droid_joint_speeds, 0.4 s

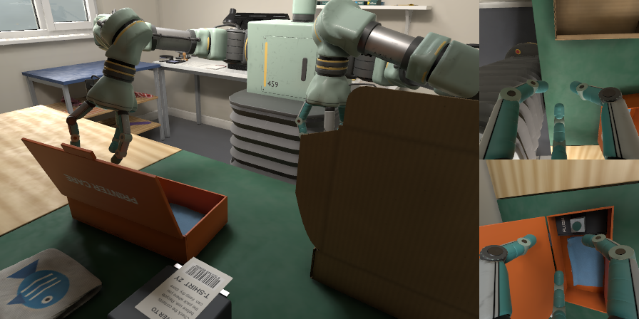R joints 99 32 -91 97 -138 108 63, 596 -172 158, 35 -10 -93, -77 53 -35, 81, tips 0 -49 147, 42 24 147, -42 24 147. L joints 90 46 -66 142 -120 132 78, 309 193 160, 1 0 -100, 88 47 1, 41, tips 0 28 146, 25 -14 146, -25 -14 146. Torso joints 283. Camera 949 407 431, -75 -50 -43, -56 83 1

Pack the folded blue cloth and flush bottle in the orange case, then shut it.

[0.11, -0.02, 0.01, 0.03, 0.03, -0.39, -0.71, 0.43, 0.000, 0.000, 0.000, 0.000, 0.000, 0.000, 0.000, 0.000, 0.000, 0.00, 0.00, 0.00, 0.00, 0.00, 0.00, 0.00, 0.71, 0.000, 0.000, 0.000, 0.000, 0.000, 0.000, 0.000, 0.000, 0.000, 0.000]
